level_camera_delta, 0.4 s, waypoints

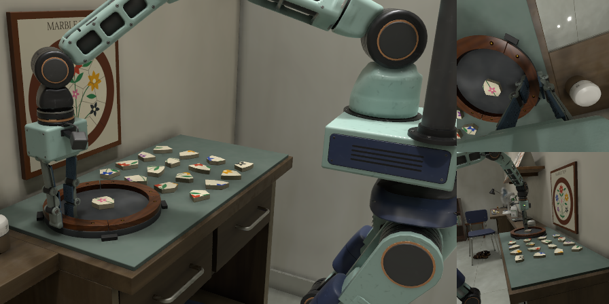R -302 420 884, 0 100 1, -51 1 -86, 24. Base. Camera 468, 1 31 95, 100 -4 0

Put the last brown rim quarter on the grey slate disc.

R500500500500501500510 B500500500
